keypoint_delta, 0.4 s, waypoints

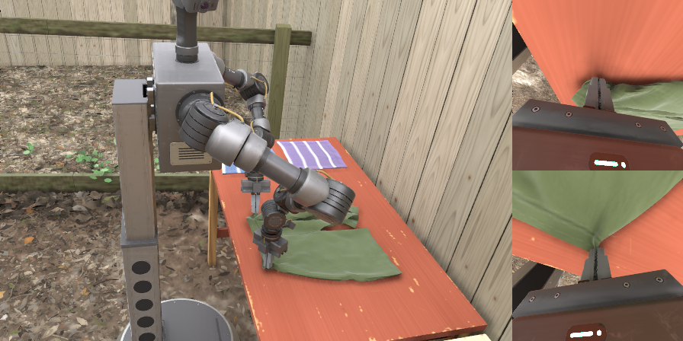R 117 1051 1121, 1 100 0, 77 -1 -64, 3. L 73 1055 1427, 5 92 -40, 99 0 13, 2. Base. Camera 1085, 4 52 85, 100 -7 0

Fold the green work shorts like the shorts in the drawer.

R500500500503500497496500503 L497497500497502506506502507 B500500500
